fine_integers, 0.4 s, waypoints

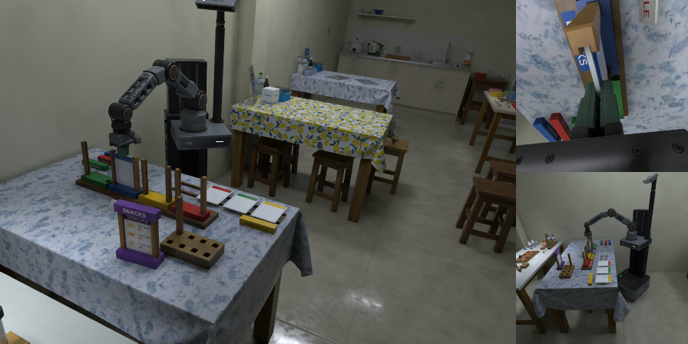R 483 -383 201, -1 -1 -100, 71 -71 0, 3. Base. Camera 2018 -390 839, -84 35 -42, 34 94 8
48283,-38333,20102,28960,11969,-137,307,0,0,0

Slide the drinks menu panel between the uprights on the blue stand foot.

48270,-38347,19264,28952,11966,-137,1807,1,0,3
